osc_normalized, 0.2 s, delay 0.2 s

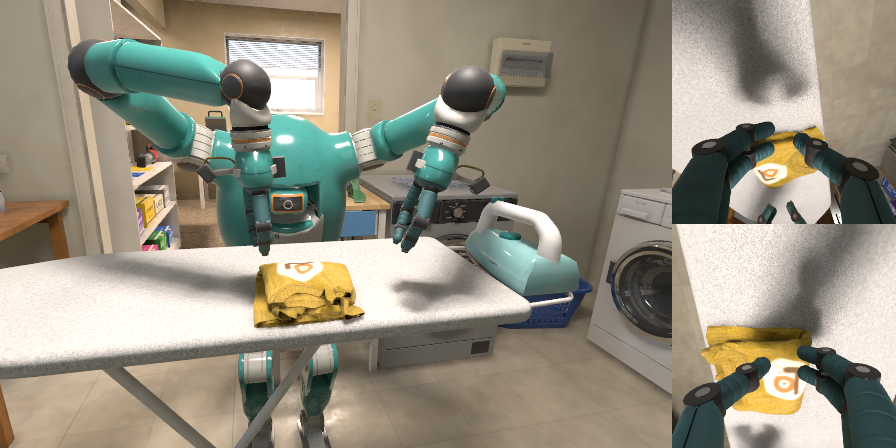R 525 -79 969, -3 7 -100, -100 -6 2, 26, tips 0 -22 145, 12 21 146, -12 21 146. L 591 142 981, -2 -32 -95, 95 -31 8, 18, tips 0 18 145, 12 -17 146, -12 -17 146. Camera 1115 -94 1165, -94 22 -28, 22 98 2

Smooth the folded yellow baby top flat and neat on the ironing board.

[-0.001, -0.115, -0.012, 0.005, -0.004, 0.029, 0.57, 0.000, 0.000, 0.000, 0.000, 0.000, 0.000, 0.000, 0.000, 0.000, 0.000, 0.000, 0.000, 0.000, 0.000, 0.000, 0.71, 0.000, 0.000, 0.000, 0.000, 0.000, 0.000, 0.000, 0.000, 0.000]
